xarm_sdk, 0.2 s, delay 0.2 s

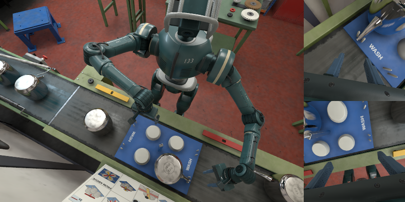R 416 -27 243, 0 0 -100, 0 -100 0, 110. L 530 390 88, 30 -37 -88, -78 -63 0, 50. Base. Camera 640 110 965, -40 -18 -90, -44 90 1
right.set_servo_cartesian([416.5, -27.2, 243.4, -180.0, 0.0, 0.0])
right.set_gripper_position(850)
left.set_servo_cartesian([530.1, 390.2, 87.6, 179.8, -28.4, -50.7])
left.set_gripper_position(383)
base.move(0.0, 0.0, 0.0)

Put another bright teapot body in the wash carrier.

right.set_servo_cartesian([416.6, -27.7, 242.7, -180.0, 0.0, 0.0])
left.set_servo_cartesian([476.1, 486.1, 88.6, 179.4, -26.1, -7.2])
base.move(-0.2, -0.1, 0.0)
